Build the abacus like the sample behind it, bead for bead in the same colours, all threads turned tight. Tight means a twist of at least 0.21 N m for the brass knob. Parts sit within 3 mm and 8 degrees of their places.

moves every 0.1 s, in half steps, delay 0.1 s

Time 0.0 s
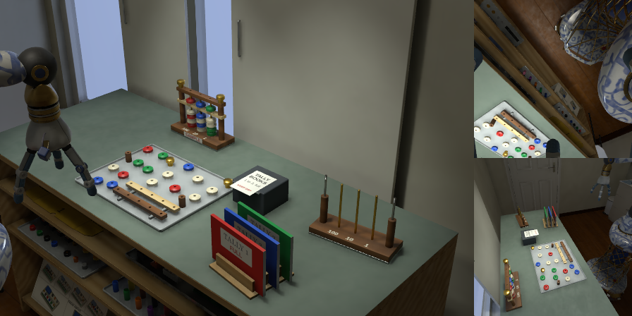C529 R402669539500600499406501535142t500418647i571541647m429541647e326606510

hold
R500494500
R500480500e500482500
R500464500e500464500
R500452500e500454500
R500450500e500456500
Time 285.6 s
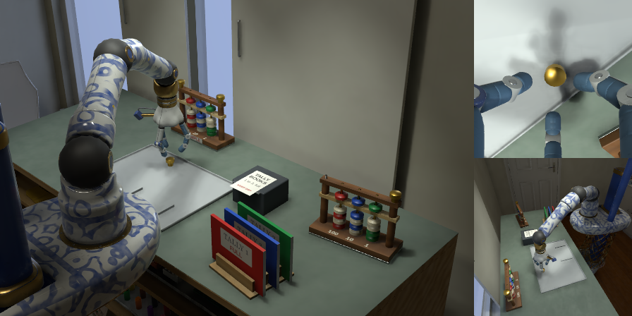C529 R442739702500600500548500588048t500468646i528516646m472516647e419638633

hold
hold
hold
R500514500t500505500i496498501m505497500
R497528501t500511500i491495501m510494500
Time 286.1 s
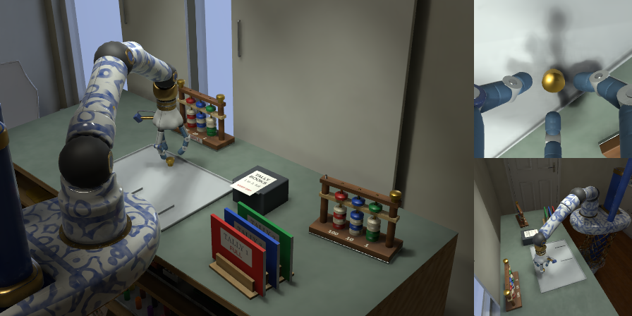C529 R442740703500600500548500588048t500468646i528516646m472516647e419640634

R497534501t500512500i490495500m511494500
R498530499t500502500i496498499m504498499
R500518500t500511496i486492493m514492493
R500506500t500503500i497498500m503498500
Rt500510496i489494495m511493495
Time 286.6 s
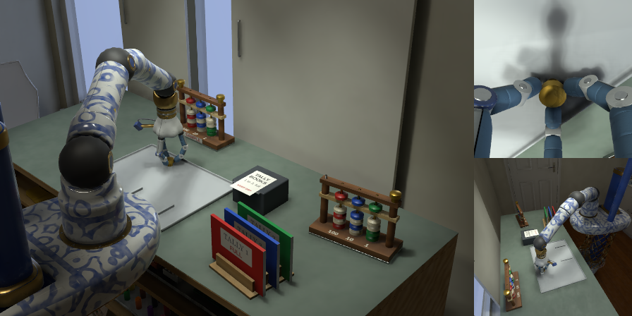C529 R441747703500600500548500588024t500480646i517510645m484510645e419644635

Rt500518491i479488487m522487487
Rt500523487i472483480m528483479
Rt500521489i475485483m526485482
Rt500520490i476486485m524485484
Rt500519490i477486485m524486484
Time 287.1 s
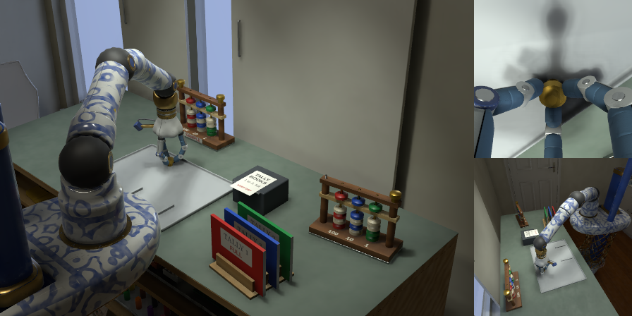C529 R441747703500600500548500588021t500481646i516510645m485509645e419644635

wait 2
R504478497500498500500i477486486m523486485
R512458491500496500500
R537446470500488500500
R562448449500478500500
R581448435500468500500
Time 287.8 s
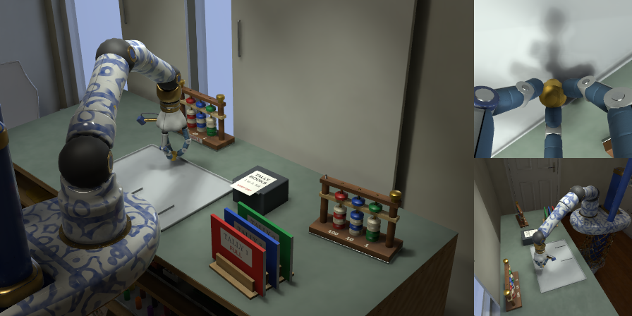C529 R446739699500600500543500590022t500481646i516510645m485509645e420638633

R592450427500460500500
R598450421500454500500t500518491i478487486
R598452421498450499500m522486485
R597452423498448499500e553454454
R599454424498444499500e553460454
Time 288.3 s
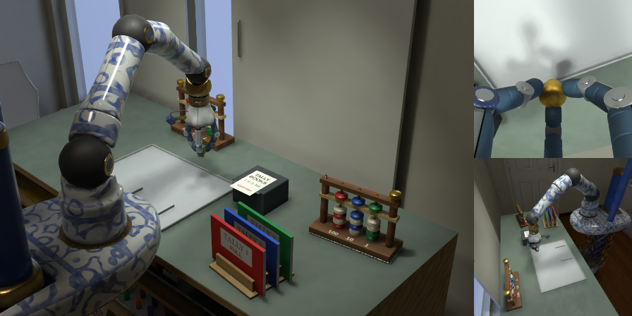C529 R473725678500600501500499600022t500481646i516510645m485509645e436617619

R599456424498442499500e555466450
R597458423498440499500e557470447
R598458421500438500500e555474446
R599458424500438500500
R600458422498438499500
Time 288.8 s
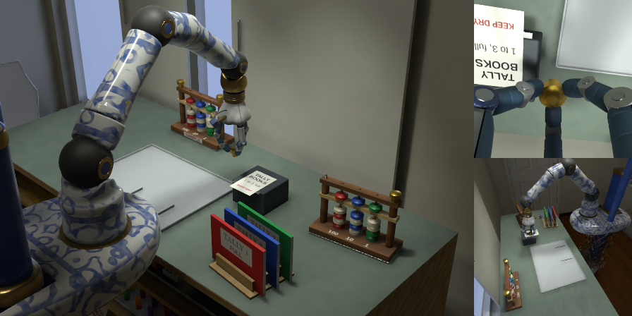C529 R495716659500600501454499589022t500481646i516510645m485509645e448611608

R600460422498438499500
R600462420500438500500
R600464422500442500500
R600464422500444500500
R600466422501448498500
